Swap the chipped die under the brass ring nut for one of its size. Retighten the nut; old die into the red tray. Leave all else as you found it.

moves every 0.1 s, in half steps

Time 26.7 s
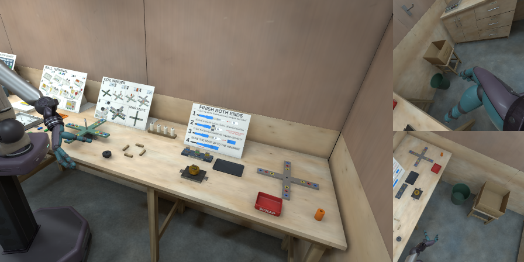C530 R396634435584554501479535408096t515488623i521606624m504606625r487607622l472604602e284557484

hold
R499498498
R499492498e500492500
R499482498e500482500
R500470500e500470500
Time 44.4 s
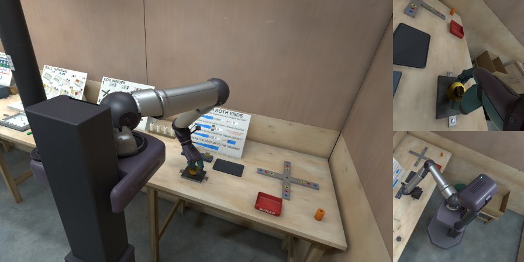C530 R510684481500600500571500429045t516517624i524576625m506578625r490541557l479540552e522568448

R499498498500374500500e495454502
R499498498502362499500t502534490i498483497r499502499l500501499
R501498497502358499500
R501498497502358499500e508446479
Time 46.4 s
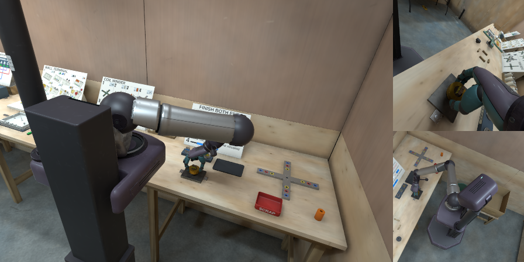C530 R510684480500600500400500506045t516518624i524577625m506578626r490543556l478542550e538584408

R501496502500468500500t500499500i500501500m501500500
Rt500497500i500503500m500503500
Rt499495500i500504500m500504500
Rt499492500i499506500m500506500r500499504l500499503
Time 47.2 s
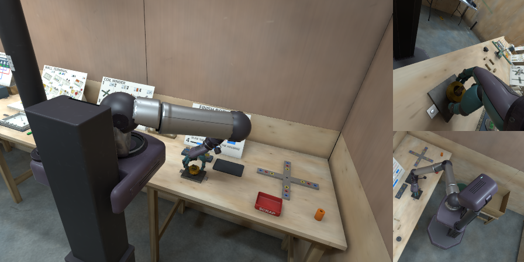C530 R510683481500600500400500492059t515510624i524584626m506585625r490541562l478540556e537584412

R497500499500540500500r500500502l501499503e506504460
R498500496500576500500r500500502
R498498496500606500500r500499503
R499498498500626500500l500500501
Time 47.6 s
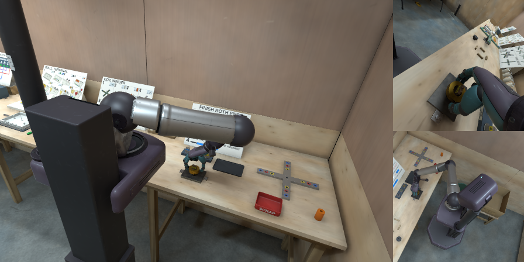C530 R510684481500600500404500528058t515510624i524583626m506583625r490541565l479539559e538583403

R497498499500634500500
R496498500500630500500
R493500499503624501500
R491498500503620501500
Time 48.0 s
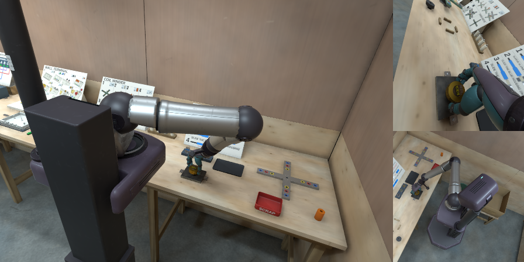C530 R510684481500600499449501586058t515510624i524583626m506583625r490541566l479539559e540570398

R494498501503620501500e457364680
R501496502502624499500
R506496499498630496500e435448662
R509498496498634496500
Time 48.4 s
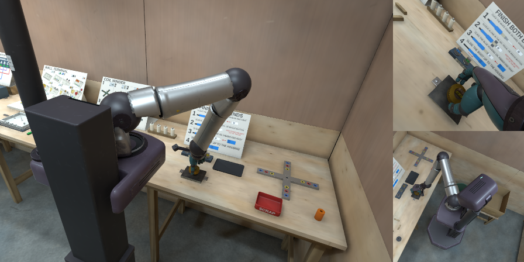C530 R509683482498600501519499598058t515510624i524583626m506583625r490541566l479539559e532552426

R506498493496636495500t500501500
R503502492497638497500
R499502494495638498500e459534578
R498502495495638498500
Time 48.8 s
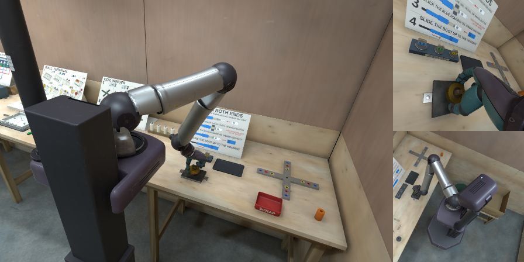C530 R510683481499600501584500555058t515510624i524583626m506583625r490541566l479539559e524554442

R496500495496636500500e481550540
R496498495497636499500
R497500497497638499500
R497500499498634501500e498558510
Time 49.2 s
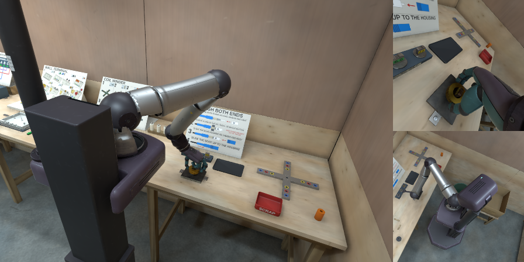C530 R510683481500600501598500478058t515510624i524583626m506583625r490541566l479539559e522562448

R496500500498622501500
R497498497499602503500t500505500i500495500m500495500
R497498497498572501500
R497500499498546501500t500505500i500495500m500495500
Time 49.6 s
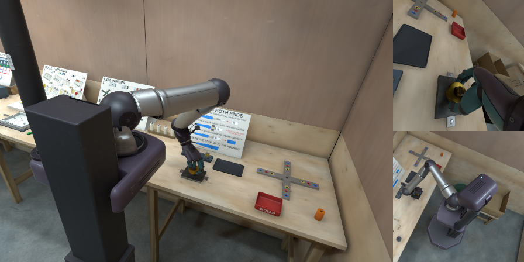C530 R510683481500600500566500425051t515513624i523579626m506579625r490541566l479539559e523570447

Rt500502500i500499500m500499500
Rt501514498i500494499m500494499r500500498l500501499
Rt502526495i499488498m500488497r500500497l501500497
Rt503532492i499484497m499484495
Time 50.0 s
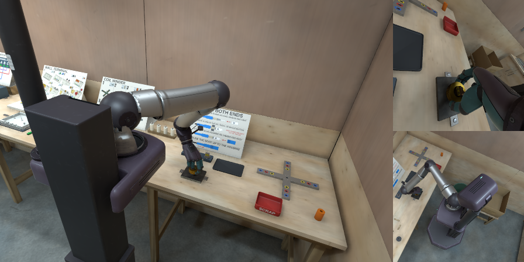C530 R510683481500600499558499419047t515516624i524577625m506578625r490541565l479539558e522571447

R499498498t502528493i498486497m499486496r500500497l501501497
Rt502528493i498484497m500484496r500500497l501501497
R499498498501484502500t502532492i498483497m500483496
R499498498500460500500t502532491m500483495r500500497l500500498e500488500
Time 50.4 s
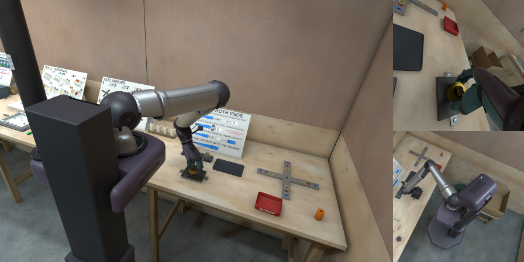C530 R510683481500600500560500420046t515517624i524577625m506577625r490540561l479540554e523571447

R499498498502424499500l500500498
R499498498502392499500t502533491r500501497l500500498
R499498498502370499500r500501497l500501498
R499498498500362500500e501440493
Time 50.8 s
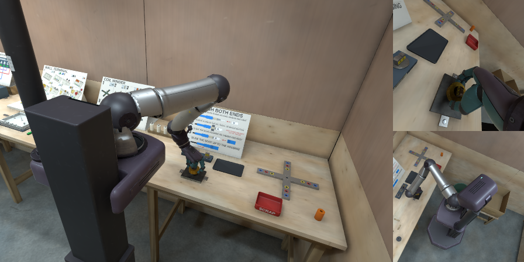C530 R510683481500600500593500462045t515516624i524576625m506577625r490541558l479540552e522564448

R499498498500360500500
R499498498500360500500t503532491r500501499l500501499e512448473
R499498498502358499500
R499498498502358499500e528458445
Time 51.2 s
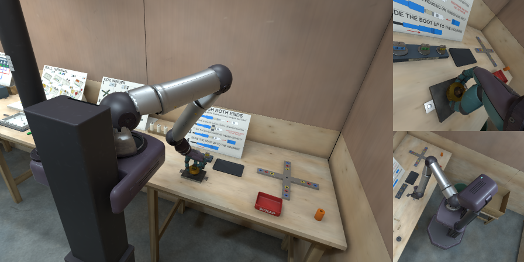C530 R510683481500600500591500542045t514516624i524575625m506577625r490542556l478542551e523555445

R499496498502358499500i499486497m500485496r499501499
R499496498503358501500
R499496498503360501500e556494382
R498498496503362501500e571532338
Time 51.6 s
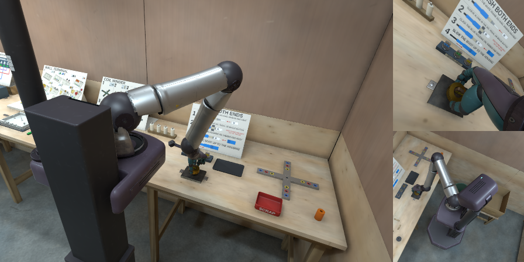C530 R509683481499600500530501596045t514516624i524575625m506577625r490543556l478542550e529550432

R498498496502368499500t503532492
R503498497502376499500e558620295
R507496497501380497500
R508496498502378499500t506531492m500486496
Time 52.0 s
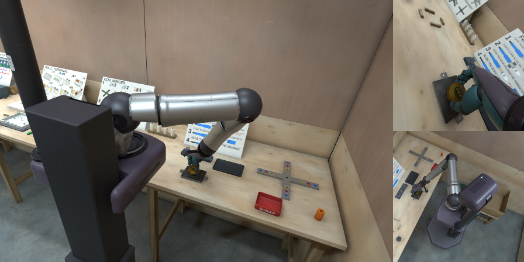C530 R509683481500600499456501590045t513516624i524575625m506577625r490543556l478542550e539565402

R506496499503372501500i498487497
R504496500502366504500
R502496499502366504500t502531492i498485497m500485496
R500496500499382503500t501532491i498483497m500483495
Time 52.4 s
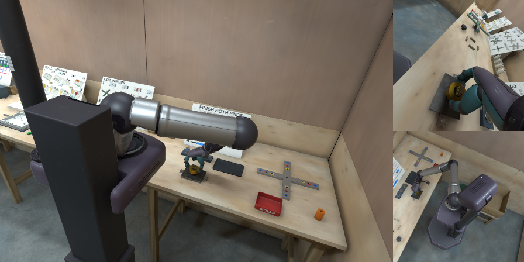C530 R509683481501600500406500534045t516517624i524577625m506577625r490543556l478542550e539583401

R500496500501408502500t500525495i498487498m500487497
R500496500498444501500t500508499i499496499m500495499
R500496500500474500500t501499500i500501500m500501500
Rt501497500i500503500m500503500
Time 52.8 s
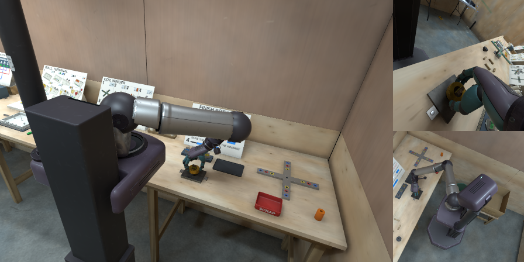C530 R510683481500600500400500493048t516516624i524578625m506579626r490543556l478542550e537584412

Rt501495500i500505500m500504500
Rt499493500i500506500m500506500r500499504l500499504
Rt499496500l500499503
Rt499499500i500501500m500501500r500498507l501498506
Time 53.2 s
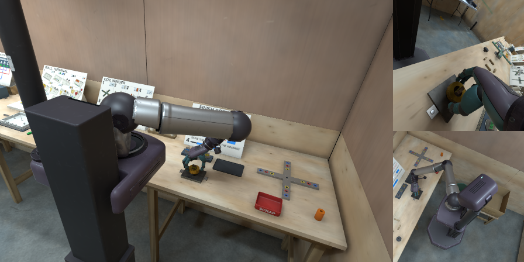C530 R510683481500600500400500492060t516510624i524584625m506585626r490542559l478541553e537583412

R497498499500504500500t499501500i500498500m500498500r500500504l500499503
R497498499500522500500r500500504
R497500499500548500500r500500502l500500502
R499500498500582500500r500500502e511498423
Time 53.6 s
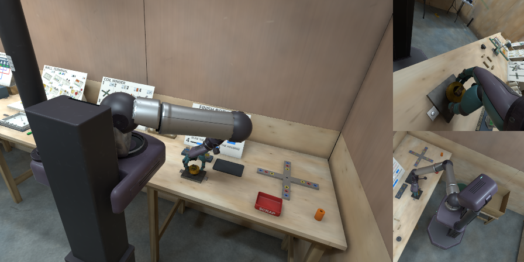C530 R510683481500600500400500503058t515510624i524583625m506583626r490541564l478540557e538583410

R499500498500610500500
R499498498500628500500r500499501l501500502
R497498499500634500500r500499501
R495498498500630500500
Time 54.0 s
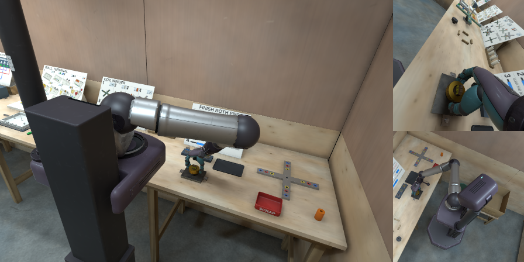C530 R510683481500600499424501565058t515510624i524583625m506583626r490540565l479539559e539578396

R491500500503626501500
R491498500503624501500e472354651
R496496500503626501500e450374688
R504496500499630498500e436416683
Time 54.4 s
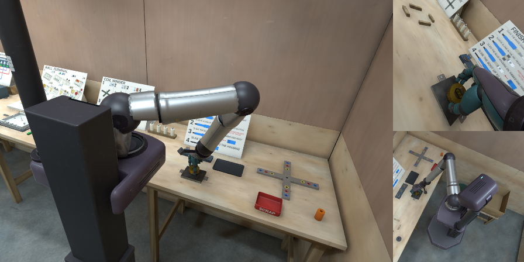C530 R508683481498600500488500599058t515510624i524583625m506583626r490540566l479539559e537556414

R508496498498634496500
R506500495498638495500e444496627
R504500494496638495500e451516604
R501502493497638497500t500501500
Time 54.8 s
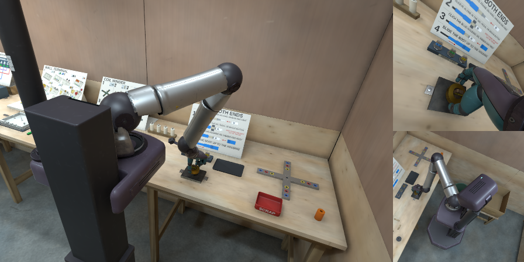C530 R510683482499600501562500578058t515510624i524583625m506583626r490540566l479539559e528552436

R498500495495636498500
R498500495497636499500e475544551
R496500495496636500500
R497500497498638501500e492562521
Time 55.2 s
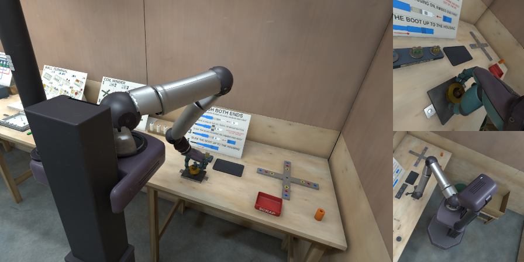C530 R510683481500600501599500510058t515510624i524583625m506583626r490540566l479539559e523559446

R495500498496638502500
R495500498498630501500
R495500498498616501500t500501500i500499500m500499500
R496500500498590501500t500505500i500495500m500495500e506544493
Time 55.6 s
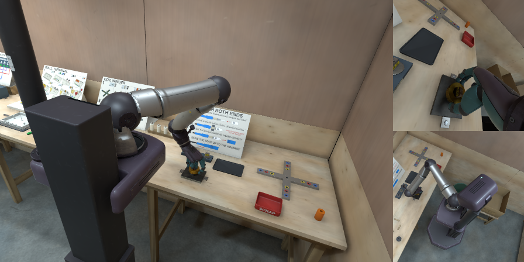C530 R510683481500600501579500438057t515511624i524582625m506583626r490540566l479539559e523568447

R497500499498562501500
R497500499498534501500t500505500i500495500m500495500
R499500498500516500500t500501500i499500500m500499500
Rt501513498i499494499m500494498r500500499l500500499
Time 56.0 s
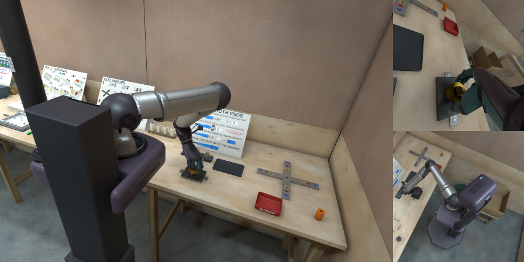C530 R510683481500600500558499419050t514514624i524578625m506579626r490540566l479539559e523572446

Rt503526495i499488498m500488496r500500497l500500497
Rt503533491i499484497m500484495
Rt503530492m500486496r500500497l501501497
R500498500500494500500t503531492i498484497m499484496r500500497l501501498
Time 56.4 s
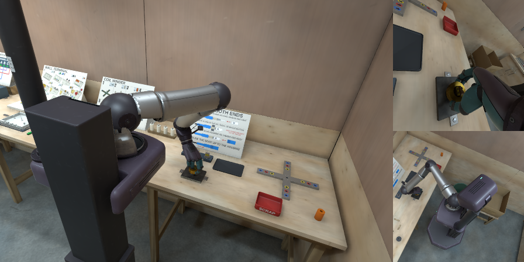C530 R509683481500600500558500419046t514517624i524577625m506578625r490540563l479540556e523572446

R502498499500474500500t504532492i498483497m499483496l501501498
R502498499500446500500r500500497l500500498
R500498500500410500500t504533491l500500498
R500498500500382500500r500501497l500500498
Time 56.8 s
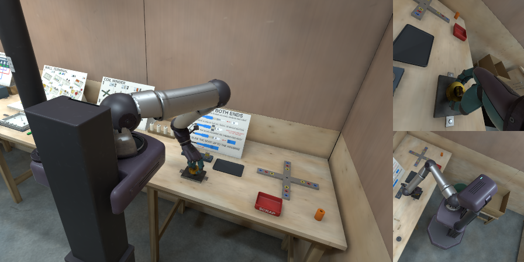C530 R509683481500600500577500436046t515516624i524577625m505577625r490540559l479540554e523569447

R500498500502366499500e497442499
R500498500502360499500r500501498l500501498
R499498498502358499500e510442478
R500498500500356500500
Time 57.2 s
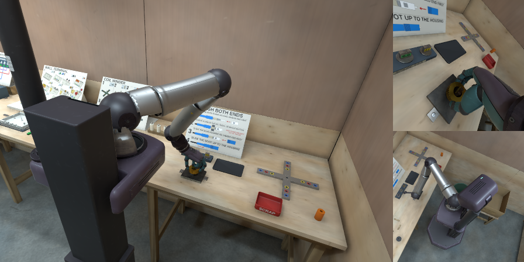C530 R510683481500600500600500510046t515516624i524576625m505576625r490541557l478541552e523559446

R500498500500356500500t503533491m501485496r500501499e524450452
R500496500502356499500
R497496499502358499500t503532492i499486497m501487496r500502499
R497496499503358501500e545482402
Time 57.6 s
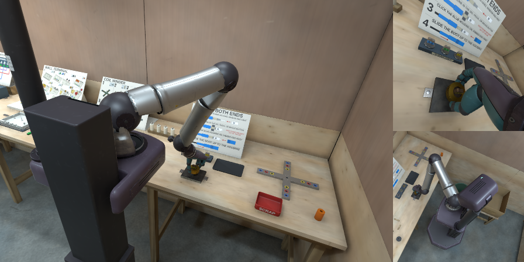C530 R510683481500600500559500580046t514515624i524575625m506576625r490542556l478542551e527551438

R496498500503360501500
R497498497503362501500t504531492e570546327
R498498496502368499500t505531493i498488498
R503498497501374497500m500488497e551640299
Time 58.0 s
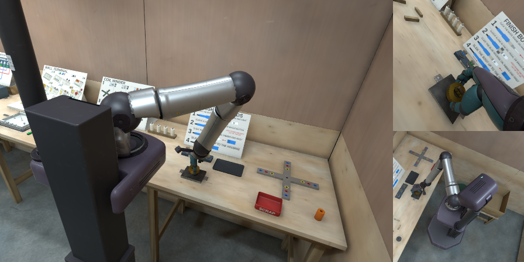C530 R509683481499600499483500599046t513514624i524575625m506576625r490543556l478542551e537556414

R505496496501374497500e523652353
R503496497503368501500t505532492i499487497
R503496497502362504500
R501496497502360504500
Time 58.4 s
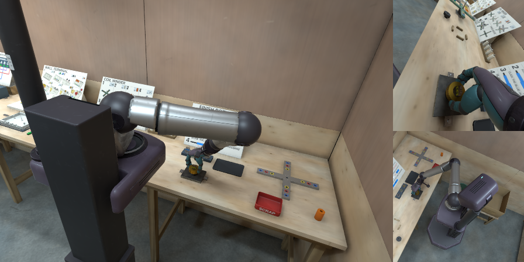C530 R510683481501600500420501559046t517516624i524577625m506577626r490543556l478542551e539579397

R499496498501372502500t501531492i498484497m500485496
R498496496501394502500i498483497m500485495
R498496496498430501500t500515498i499492499m500492498
R498496496498462501500t501500500i501500500m500501500
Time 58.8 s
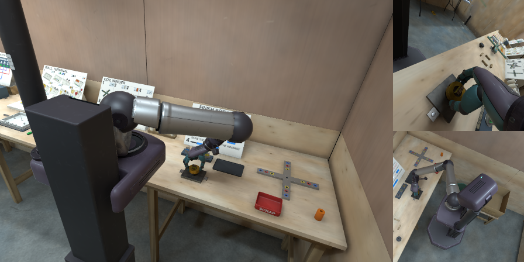C530 R510683481500600501400500498046t516516624i523578625m506577626r490543556l478542551e537583411

Rt501498500i500503500m500502500
Rt501496500i500505500m500504500
Rt500494500i500507500m500506500r500498502l500499501
Rt499495500i500503500r500499504l501497503
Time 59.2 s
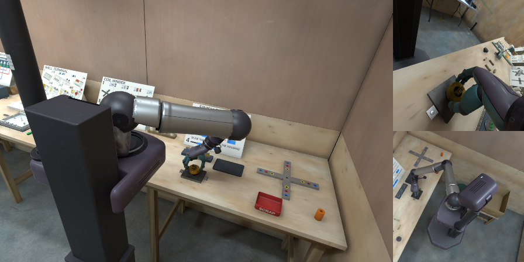C530 R510683480500600500400500492056t517512624i524583625m506582626r490543556l478541551e537583413

Rt499498500m501502500r500497505l501498505
Ri500498500m501499500r500499506l500499503
R500500500500514500500t499501500l500500502
R499500498500536500500r500500504l500500502
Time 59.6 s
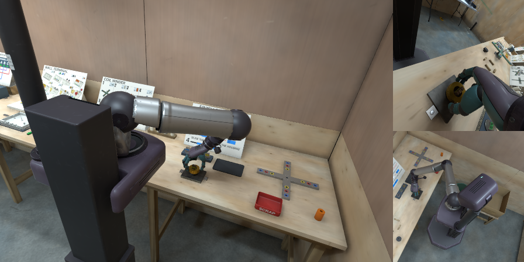C530 R510683481500600500400500493059t516510624i524583625m507583626r490540563l478539556e537583413

R499500498500570500500e511498433
R497498499501600497500r500500502
R497498499501624497500l500500502
R497496499502634499500
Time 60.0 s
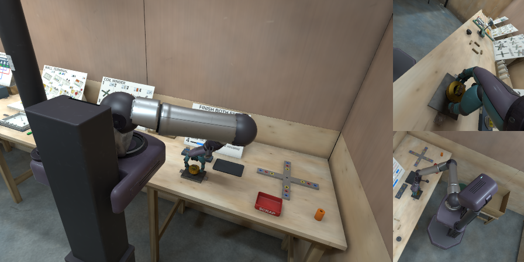C530 R510683481501600499409501542058t515510624i524583625m507583626r490540565l478539558e539580401

R497498499501634502500
R493498499501628502500l501500501
R491498500501624502500
R494498501503624501500e461366670
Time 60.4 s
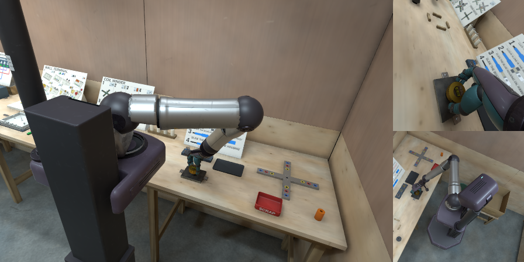C530 R509683481499600499463501593058t515510624i524583625m507583626r490540566l479539559e539563404

R501496502502628499500e445404677
R506498499500632496500
R506498495498636496500e443484634
R504500494496636495500e450510611
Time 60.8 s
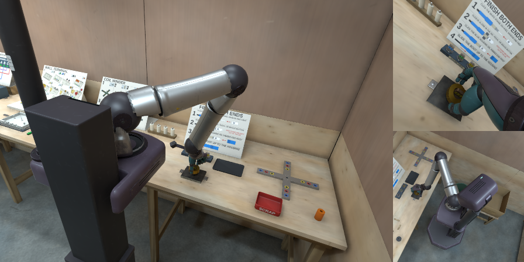C530 R509683482498600501538499593058t515510624i524583625m507583626r490540566l479539559e530551430

R501500493497638497500t500501500
R498502495495636498500e465538573
R498502495496638500500
R497500497496636500500e482550541
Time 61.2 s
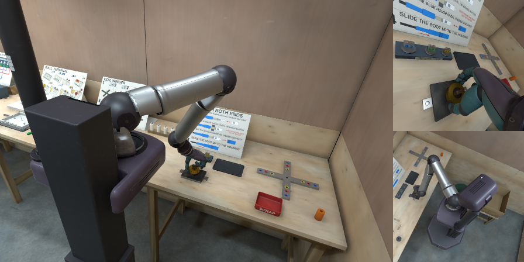C530 R510683481500600501593500537058t515510624i524583625m507583626r490540566l479539559e525556442

R495500498497638499500
R495500498497636499500
R495500498498634501500e501562511
R496500500499622503500
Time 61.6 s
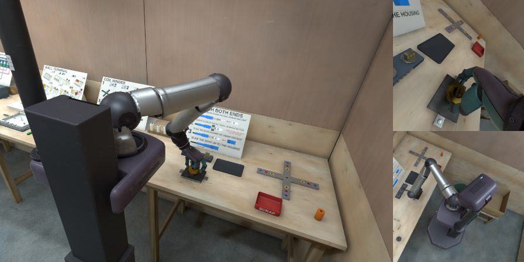C530 R510683481501600501592499460057t515511624i524583625m507583626r490540566l479539559e523565447

R496500500499602503500t500505500i500495500m500494499
R497500499499572503500
R497500499498546501500i500495500m500494500
Rt500501500i500499500m500499500
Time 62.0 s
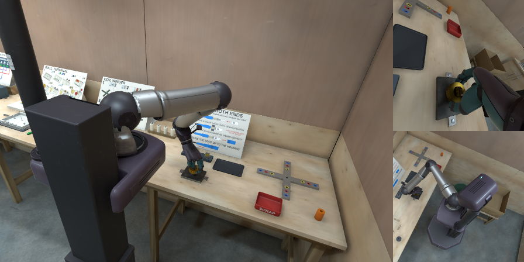C530 R510683481500600500561500421050t515514624i524578625m507579625r490540566l479539559e524572446

Rt501514498i499494499m499494498r500500499l500500499
Rt503526494i499488498m499488496r500500497l500500497
Rt503532492i498484497m499485496
Rt503529493i498485498r500500497l501500497
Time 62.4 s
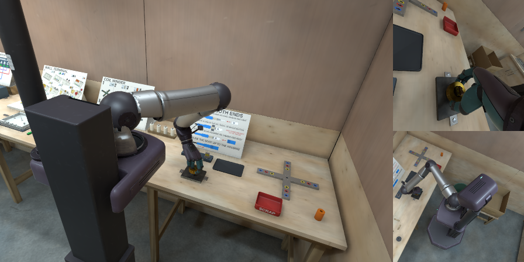C530 R509683481500600500558500419046t514517624i524578625m506578625r490540563l479539557e524572446

Ri498484497m500485496r500500497l501501498
R499498498500484500500t504532492i498482497m500483496l501501498
R499498498500460500500t504532491r500500497l500500498
R500498500502424499500l500500498
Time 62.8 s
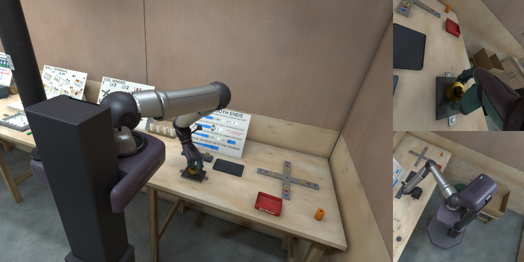C530 R509683481500600499565500424046t515516624i523577625m506577625r491540560l479540554e523571446

R500498500502394499500t503533491r499500497l500500498e500456500
R500498500502372499500
R500498500500362500500
R499498498500358500500r500501499l500501499e504438485
